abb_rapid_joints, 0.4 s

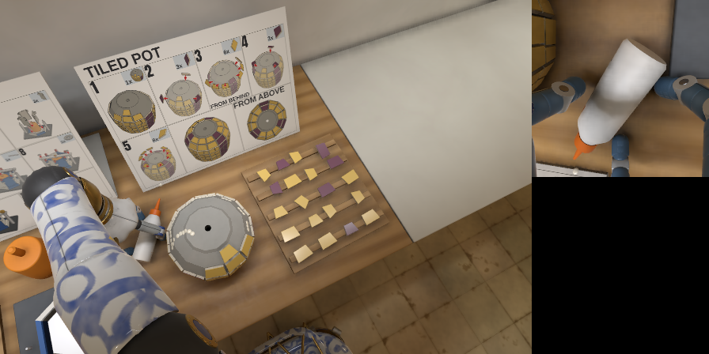R joints -25 60 -7 58 -2 73 -34, 600 176 21, -12 -20 -97, 55 80 -23, 70, tips 0 -43 147, 37 21 147, -37 21 147. Torso joints 485. Base. Camera 351 42 713, 34 -22 -91, -44 -89 5
MoveAbsJ [-25.0,59.9,-7.0,57.9,-2.2,73.0,-34.1], vmax, fine, tool0;
g_MoveTo 69.6;
Set_thumb [0.0,-43.0,146.9];
Set_index [37.0,21.1,146.9];
Set_middle [-37.0,21.4,146.8];
Set_torso [484.6];
Set_base [0.0,0.0,0.0];

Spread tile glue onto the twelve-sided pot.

MoveAbsJ [-25.0,59.9,-7.0,58.0,-2.2,72.8,-34.0], vmax, fine, tool0;
g_MoveTo 58.3;
Set_thumb [0.0,-38.0,146.9];
Set_index [31.9,18.2,146.9];
Set_middle [-32.0,18.4,146.8];
